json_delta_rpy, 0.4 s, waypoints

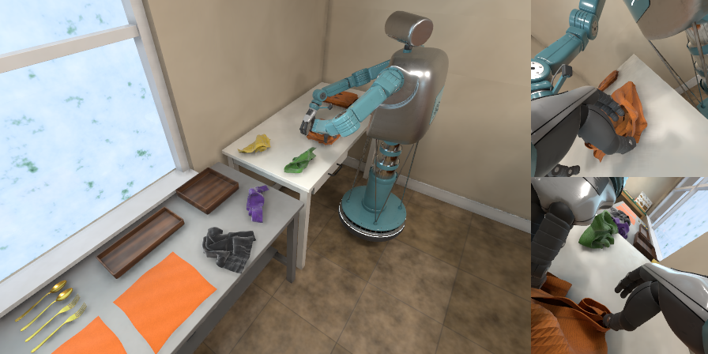R 449 232 858, 0 0 -100, 19 98 0, 45, tips 15 17 125, 21 77 126, 4 77 126. L 316 232 859, 6 -29 -96, -20 93 -29, 45, tips 15 -17 124, 21 -77 126, 4 -77 125. Base. Camera -271 1543 1759, 48 -59 -65, -79 -61 -4

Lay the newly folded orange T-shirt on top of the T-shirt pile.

{"right": {"position": {"x": 0.0, "y": -15.9, "z": 48.8}, "thumb": {"thumb_x": 0.1, "thumb_y": -0.4, "thumb_z": 0.0}, "index": {"index_x": 0.0, "index_y": 0.1, "index_z": 0.0}, "middle": {"middle_x": 0.0, "middle_y": 0.1, "middle_z": 0.0}}, "left": {"position": {"x": 0.6, "y": -16.8, "z": 48.6}, "thumb": {"thumb_x": 0.2, "thumb_y": 0.1, "thumb_z": 0.0}, "index": {"index_x": 0.0, "index_y": -0.1, "index_z": 0.0}, "middle": {"middle_x": 0.0, "middle_y": 0.7, "middle_z": -0.1}}}
